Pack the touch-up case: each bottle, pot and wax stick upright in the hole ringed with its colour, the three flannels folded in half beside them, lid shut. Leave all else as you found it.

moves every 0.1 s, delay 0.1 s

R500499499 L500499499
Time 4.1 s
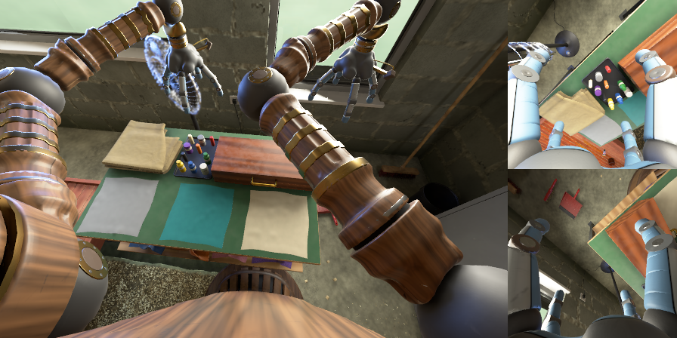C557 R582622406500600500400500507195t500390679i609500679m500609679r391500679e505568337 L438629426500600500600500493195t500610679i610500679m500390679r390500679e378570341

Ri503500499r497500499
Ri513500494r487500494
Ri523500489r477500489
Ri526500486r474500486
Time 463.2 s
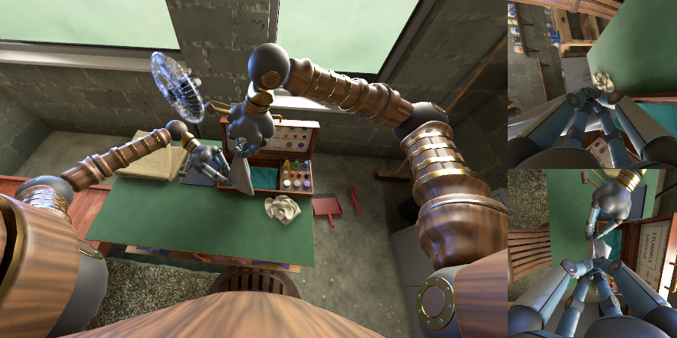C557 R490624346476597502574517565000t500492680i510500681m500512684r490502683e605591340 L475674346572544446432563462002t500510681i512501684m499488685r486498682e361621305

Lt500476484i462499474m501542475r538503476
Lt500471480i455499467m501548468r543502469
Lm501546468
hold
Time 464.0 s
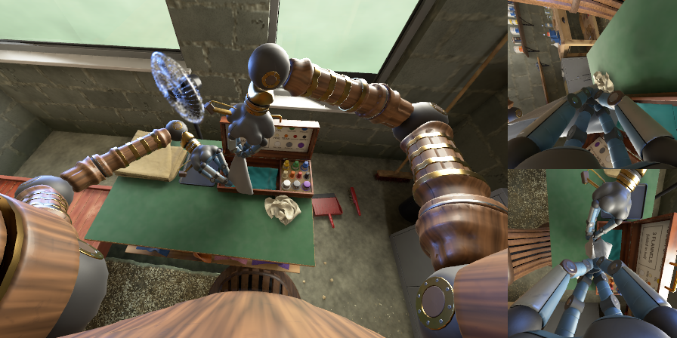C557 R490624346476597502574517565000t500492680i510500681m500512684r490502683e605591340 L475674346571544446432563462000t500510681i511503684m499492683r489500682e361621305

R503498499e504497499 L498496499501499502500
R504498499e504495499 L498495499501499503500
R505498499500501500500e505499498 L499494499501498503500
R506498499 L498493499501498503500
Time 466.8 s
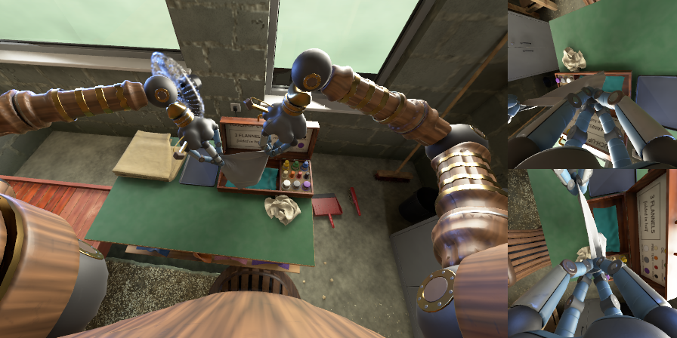C557 R514630351477597502585518550000t500492680i510500681m500512684r490502683e625597326 L469647354543589485422528444000t500511681i512504684m499493682r489501682e349569314

R505509503500502500500 L502493504503496506500
R505508503500502500500 L502494502502496506500
R504508503500502500500 L501494503502496506500
R503508503 L501495503502496505500
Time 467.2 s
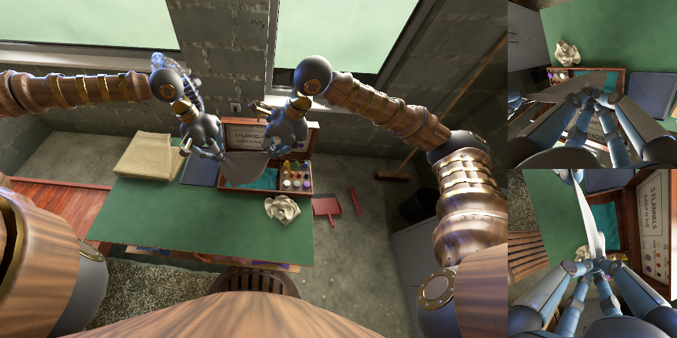C557 R517634353477597502586519548000t500492680i510500681m500511684r490502683e627600324 L469644356534593491423522440000t500511681i512504684m499493682r489501682e352560319

R502507503500502500500 L501495502502497505500
R502507502 L501496502502498504500
R502507502 L501496502502498504500
R502505502500501499500 L501497501501498504500
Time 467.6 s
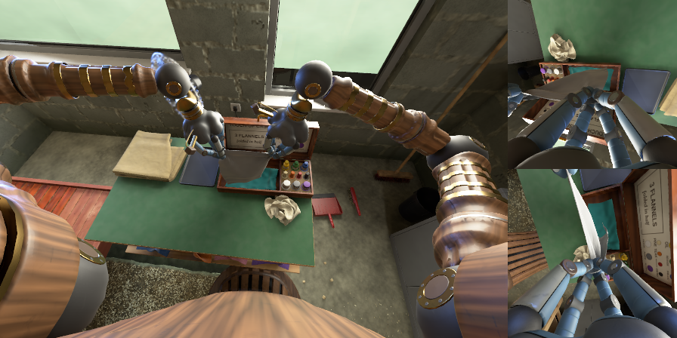C557 R518638355477597502587519546000t500492680i510500681m500511684r490502683e627602322 L470642358528596495425518437000t500511681i512504684m499493682r489501682e356554322

R502504501 L501497501501498503500
R501504501500501500500 L501497501501498502500
R500503500 L501498500501499502500
R500502499500501500500 L500499499
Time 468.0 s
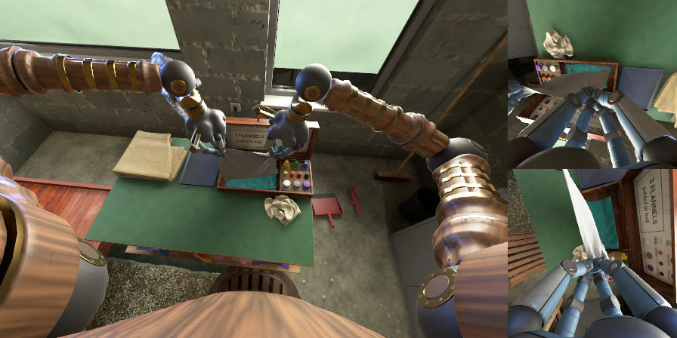C557 R519640356478597502588519544000t500492680i510500681m500511684r490502683e628603321 L470641359523597497426516435000t500511681i512504684m499493682r489501682e359550325

hold
hold
hold
hold
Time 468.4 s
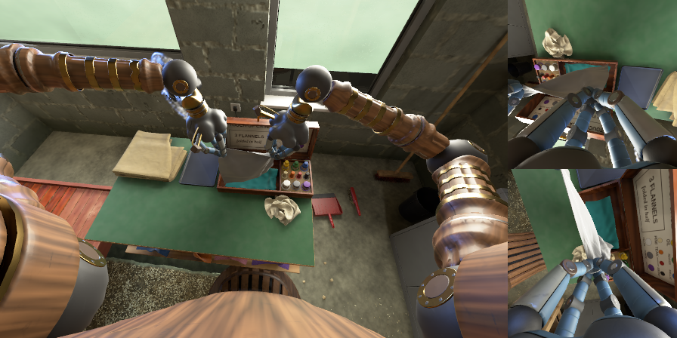C557 R519641356478597502588519544000t500492680i510501681m500511684r490502683e628604320 L471641359522598498426515435000t500511681i512504684m499493682r489501682e359550326

R499499499
R498499499 L499499499500499500500
hold
hold
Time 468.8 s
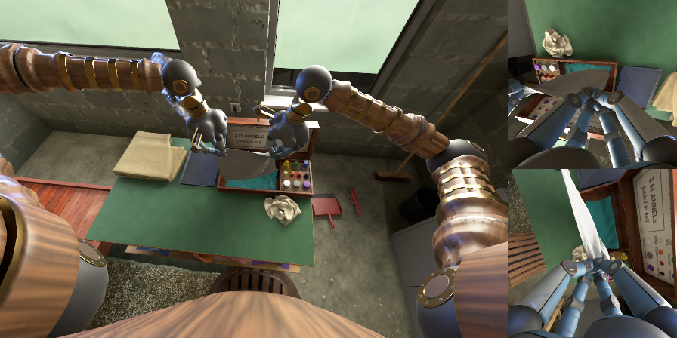C557 R519641356478597502588519544000t500492680i510501681m500511684r490502683e628604321 L470641359522598498426515434000t500511681i512504684m499493682r489501682e359550326

hold
hold
hold
hold
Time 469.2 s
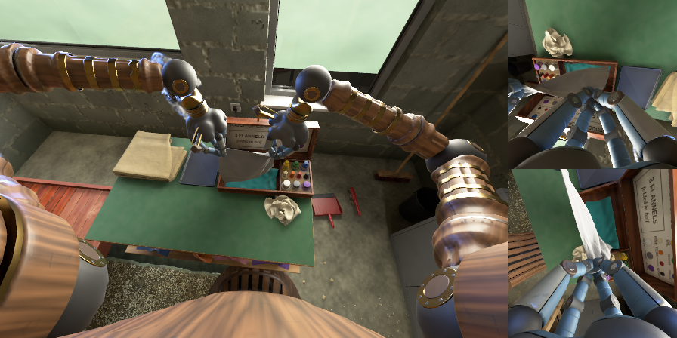C557 R519641356478597502588519544000t500492680i510501681m500511684r490502683e628604321 L470641359522598498426515434000t500511681i512504684m499493682r489501682e359550326

hold
hold
hold
hold
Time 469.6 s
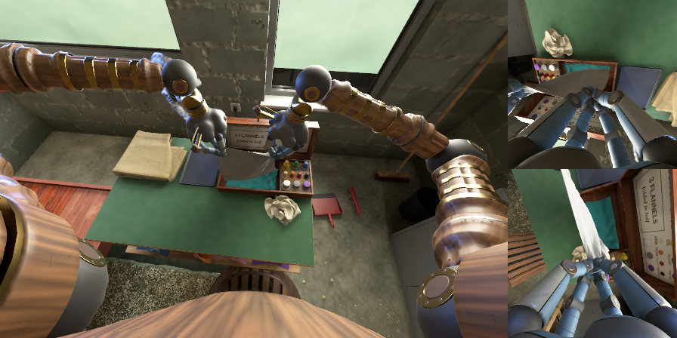C557 R519641356478597502588519544000t500492680i510501681m500511684r490502683e628604321 L470641359522598498426515434000t500511681i512504684m499493682r489501682e359550326

hold
hold
hold
hold
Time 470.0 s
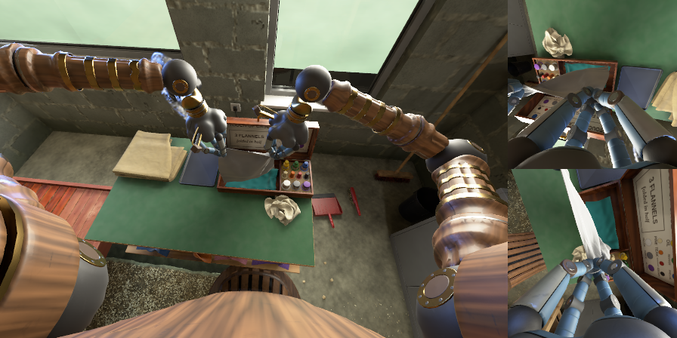C557 R519641356478597502588519544000t500492680i510501681m500511684r490502683e628604321 L470641359522598498426515434000t500511681i512504684m499493682r489501682e359550326

hold
hold
hold
hold
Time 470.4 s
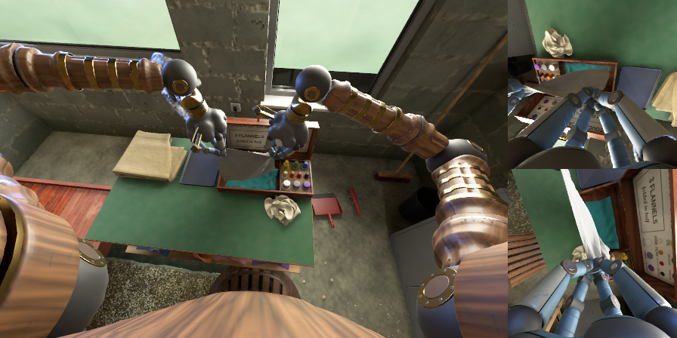C557 R519641356478597502588519544000t500492680i510501681m500511684r490502683e628604321 L470641359522598498426515434000t500511681i512504684m499493682r489501682e359550326

hold
hold
hold
hold
hold
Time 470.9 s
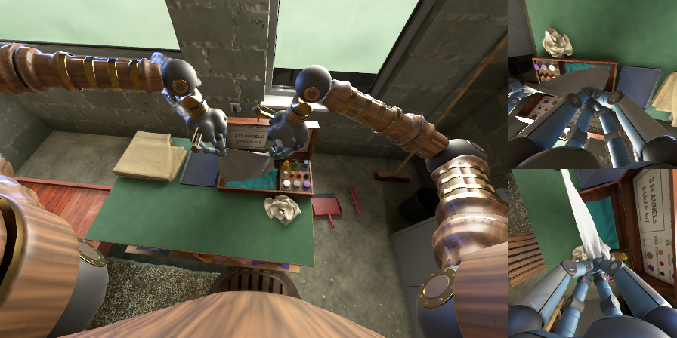C557 R519641356478597502588519544000t500492680i510501681m500511684r490502683e628604321 L470641359522598498426515434000t500511681i512504684m499493682r489501682e359550326

hold
hold
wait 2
R499500500 L499500501
R499500501500501500500 L499500503
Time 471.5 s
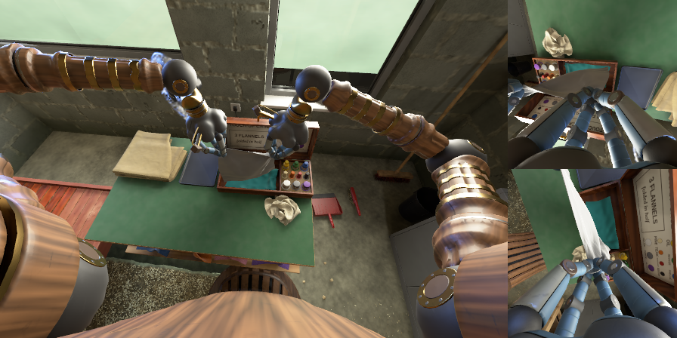C557 R519641356478597502588519544000t500492680i510501681m500511684r490502683e628604321 L470641360522598498426515434000t500511681i512504684m499493682r489501682e359550326

R499501503500502500500 L500500505501500500500
R500501505500503500500e500497502 L500501507
R500501507500504500500 L500501510501500500500e506498505
R500501508500504500500 L500500512501500500500e505499505
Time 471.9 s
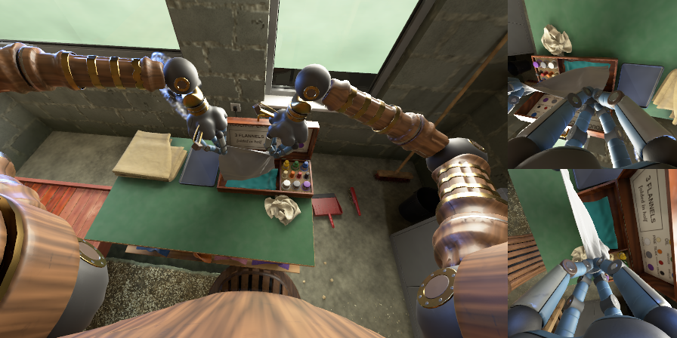C557 R519641358478597503589519541000t500492680i510501681m500511684r490502683e628603321 L471641363522598499426516435000t500511681i512504684m499493682r489501682e360550326

R499502509500505500500 L500500513502500500500e505502505
R499502510501505500500 L500501514e506503506
R499502511501505500500 L500501515502500500500
R500502511500506500500 L500501516
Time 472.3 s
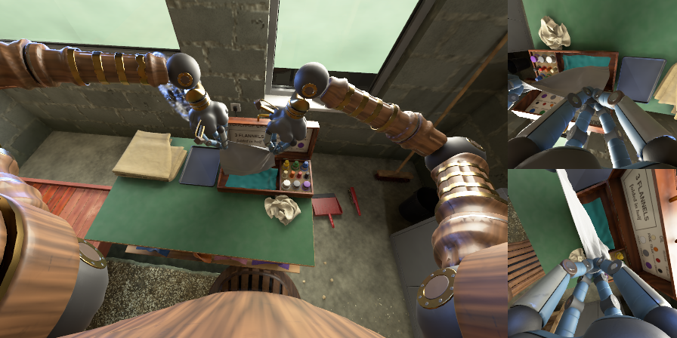C557 R519642363478597505592519534000t500492680i510501681m500511684r490502683e627603322 L471642369522598501426517435000t500511681i512504684m499493682r489501682e362550328

R500502511500506500500 L500501517502500500500
R500502511501506499500 L500501517
R499503511501506499500 L500501516502500500500
R499503511500506500500 L500501516e508500507
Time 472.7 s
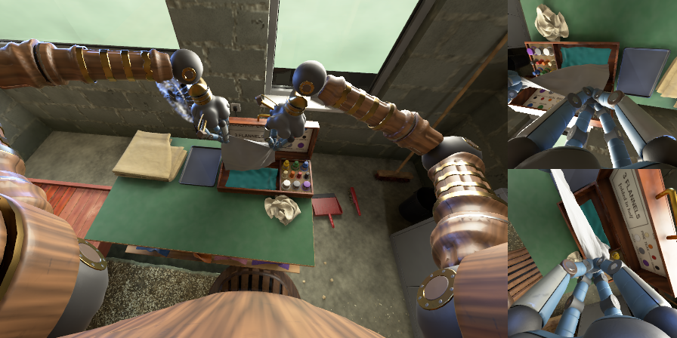C557 R519644369479598507595519526000t500492680i510501681m500511684r490502683e625603323 L471642377521598503426518435000t500511682i512504684m499493682r489501682e364552330

R499502511500506500500 L500501515502500501500e508498507
R500501510501505500500 L500501515
R500501509501505500500 L500501514502500500500
R499501508501504500500 L499500512
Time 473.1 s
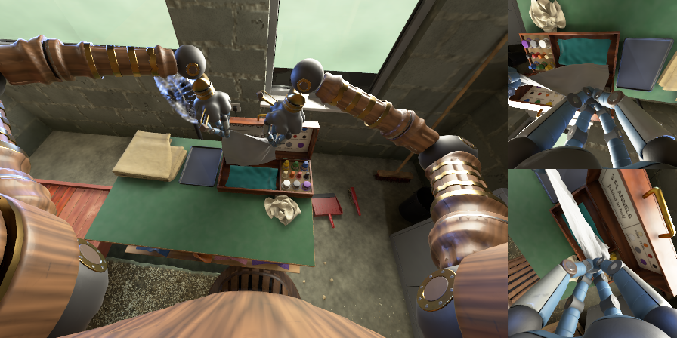C557 R520645374479597508597519518000t500492680i510501681m499511684r490502683e624604324 L472643385521598504426519436000t500511682i512504684m499493682r489501682e367552333

R499501507500504500500 L499500510502499500500
R499501506500503500500 L499500507
R499501504501502500500 L499500505501500500500
R499500502501502500500 L500500504
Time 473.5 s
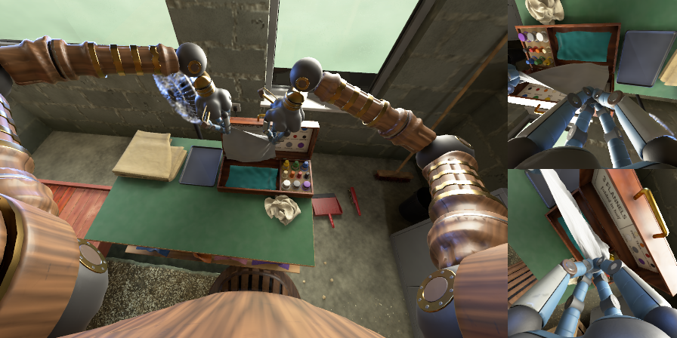C557 R520645377480597510597519513000t500492680i510501681m499511684r490502683e623604324 L472643389521598506426520436000t500511682i512504684m499493682r489501682e368553334

Re500497501
hold
hold
hold
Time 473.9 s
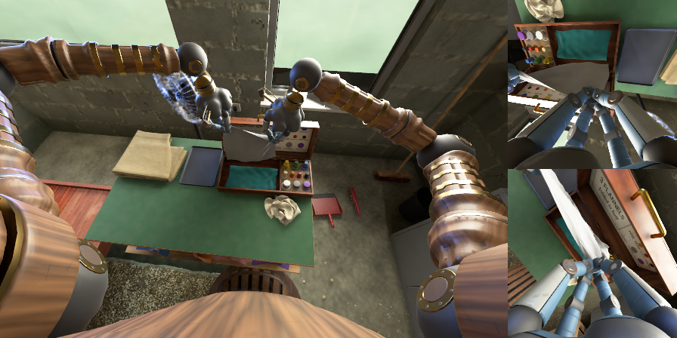C557 R520646378480597510597519512000t500492680i510501681m499511684r490502683e623604324 L472644390521598507426520436000t500511682i512504684m499493682r489501682e369553335

hold
hold
hold
hold
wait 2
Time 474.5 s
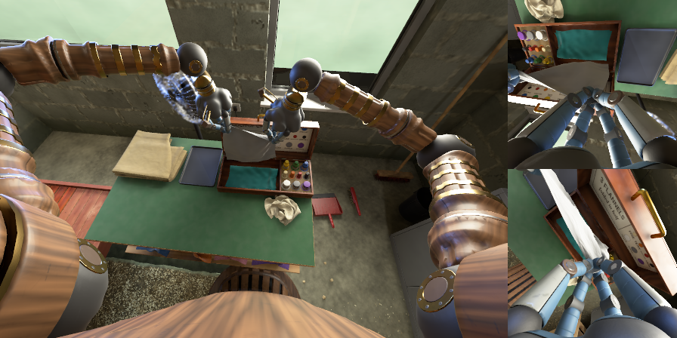C557 R520646378480597510597519512000t500492680i510501681m499511684r490502683e623604324 L472644390521598507426520436000t500511682i512504684m499493682r489501682e369553335

hold
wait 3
R500502500 L499503500
R500505501 L499506501
R499507501 L499507502
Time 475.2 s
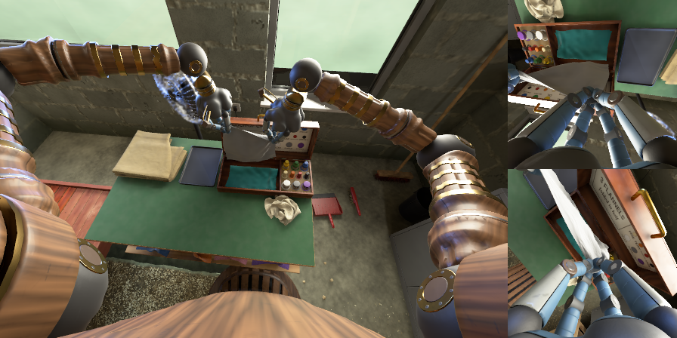C557 R520646378480597510597519512000t500492680i510501681m499511684r490502683e623604324 L472644391521598507426520436000t500511682i512504684m499493682r489501682e369554335

R499507501 L499508502501500500500
R500508501 L499509501e502503502
R500508501 L499510500
R500508500501500500500 L499510500
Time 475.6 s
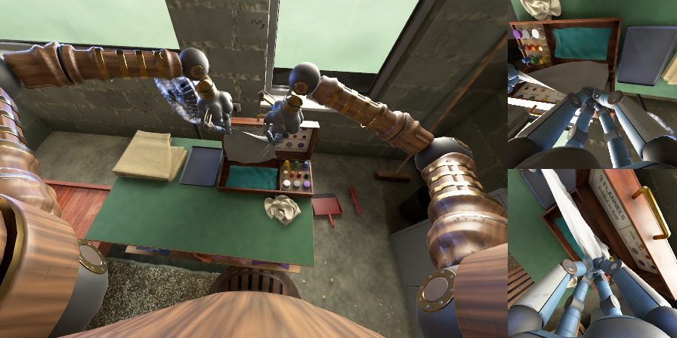C557 R520650379480597510597519512000t500492680i510501681m499511684r490502683e623606324 L472648392520598507426520436000t500511682i512504684m499493682r489501682e369555336

R500509500 L499510499501500500500
R500510500 L499511499
R500510499e500502498 L499511499
R499510499501500499500 L499511498501500500500
